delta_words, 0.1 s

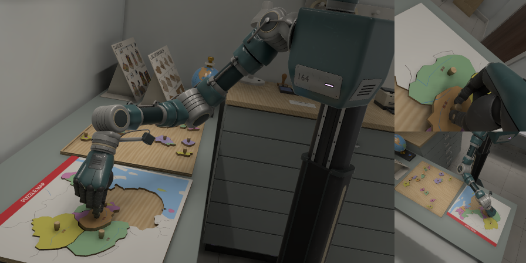R -163 519 811, 0 100 2, -10 2 -99, 1, tips 15 35 125, 16 58 126, 6 45 65, -10 41 58, -22 41 52. Base. Camera 564, 5 33 94, 99 -14 0

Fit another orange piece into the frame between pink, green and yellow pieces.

R left 2 down 3 away 1 tipaway 0 close 1t501509497i501492497m500500500r500500500l500500500 B500500500
